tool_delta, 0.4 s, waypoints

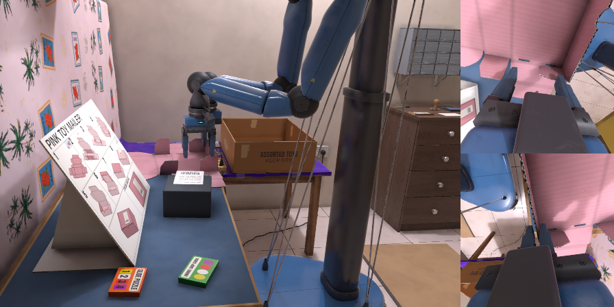R -73 405 1401, 0 100 0, -96 0 -27, 14. L -90 386 1209, 0 100 0, 96 0 27, 76. Base. Camera 467, 1 30 95, 100 -3 0

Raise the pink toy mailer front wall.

R522501498500500501502 L500501511500500501501 B500500500
